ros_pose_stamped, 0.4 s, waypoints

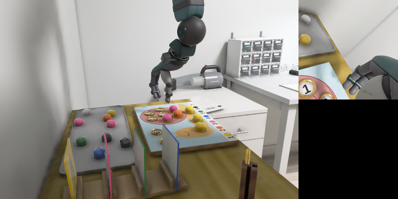R 337 -318 861, 1 -1 -100, 63 -78 1, 42, tips 15 18 125, 21 75 125, 4 75 125. Camera 322 413 1085, 7 -95 -30, -100 -7 -4
pose: {position: {x: 0.3370, y: -0.3176, z: 0.8614}, orientation: {x: 0.942, y: 0.334, z: 0.002, w: 0.005}}
gripper: {position: 0.0420}
thumb: {thumb_x: 0.0153, thumb_y: 0.0181, thumb_z: 0.1249}
index: {index_x: 0.0214, index_y: 0.0750, index_z: 0.1250}
middle: {middle_x: 0.0039, middle_y: 0.0752, middle_z: 0.1252}

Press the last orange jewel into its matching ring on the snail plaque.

pose: {position: {x: 0.4816, y: -0.2634, z: 0.8606}, orientation: {x: 0.883, y: 0.469, z: 0.005, w: 0.010}}
gripper: {position: 0.0418}
thumb: {thumb_x: 0.0154, thumb_y: 0.0179, thumb_z: 0.1245}
index: {index_x: 0.0214, index_y: 0.0757, index_z: 0.1250}
middle: {middle_x: 0.0039, middle_y: 0.0758, middle_z: 0.1253}
